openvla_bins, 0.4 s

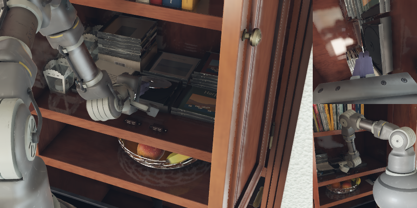R -37 -49 1416, 37 -23 90, -13 95 30, 0. Camera 858, 0 -81 -58

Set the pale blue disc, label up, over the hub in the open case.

128 128 128 127 128 128 65
